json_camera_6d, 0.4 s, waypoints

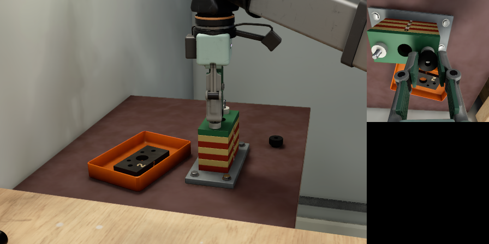R 55 -23 808, 3 93 36, -16 36 -92, 26. Base. Camera 399, -3 -93 -36
{"arm": {"position": [0.055, -0.023, 0.808], "rotation": [0.987, 0.029, -0.155, -0.156, 0.361, -0.919], "gripper": 0.026}, "base": [0.000, 0.000, 0.000]}

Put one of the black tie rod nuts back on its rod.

{"arm": {"position": [0.054, -0.022, 0.808], "rotation": [0.339, 0.332, -0.880, -0.940, 0.145, -0.308], "gripper": 0.018}, "base": [0.000, 0.000, 0.000]}
